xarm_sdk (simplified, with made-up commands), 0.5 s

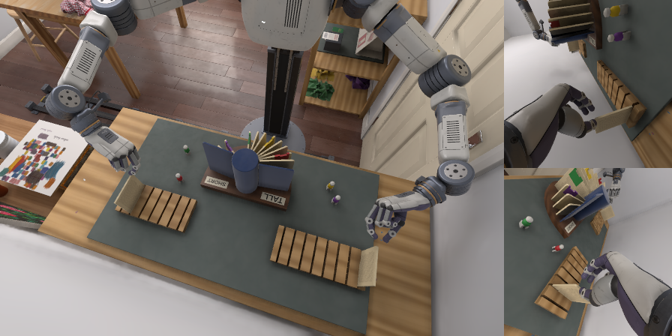R 698 -321 1032, 38 1 -93, 0 100 2, 15, tips 15 32 125, 24 62 125, 6 62 125, -10 40 66, -21 39 60. L 692 412 1017, 86 -7 -51, 8 100 -1, 15, tips 15 -32 125, 24 -62 126, 6 -62 125, -10 -40 66, -21 -39 60. Base. Camera 910 128 1678, -43 -13 -89, -27 96 -1
right.set_servo_cartesian([697.8, -321.0, 1031.7, 179.0, 22.1, 179.5])
right.set_gripper_position(135)
right.move_thumb(14.8, 31.7, 124.5)
right.move_index(24.1, 61.8, 125.2)
right.move_middle(6.3, 62.1, 125.2)
right.move_ring(-10.1, 40.1, 66.0)
right.move_little(-21.2, 39.3, 59.6)
left.set_servo_cartesian([692.1, 411.9, 1017.0, -179.1, 59.6, 176.3])
left.set_gripper_position(136)
left.move_thumb(14.9, -31.7, 124.7)
left.move_index(23.5, -61.8, 125.7)
left.move_middle(6.0, -62.2, 125.4)
left.move_ring(-9.7, -40.2, 66.1)
left.move_little(-21.2, -38.7, 59.6)
base.move(0.0, 0.0, 0.0)

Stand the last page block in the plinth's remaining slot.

right.set_servo_cartesian([710.4, -323.7, 998.8, 177.0, 22.0, 178.3])
right.move_thumb(14.5, 32.2, 124.5)
right.move_index(24.1, 61.9, 125.2)
right.move_middle(6.3, 62.2, 125.2)
right.move_ring(-10.2, 40.8, 65.3)
right.move_little(-20.8, 39.4, 59.6)
left.set_servo_cartesian([692.2, 411.8, 1017.0, -179.2, 59.6, 176.3])
left.set_gripper_position(138)
left.move_thumb(15.0, -31.9, 124.7)
left.move_index(23.5, -61.9, 125.7)
left.move_middle(6.0, -62.8, 125.4)
left.move_ring(-9.7, -39.9, 65.5)
left.move_little(-21.0, -38.7, 59.7)
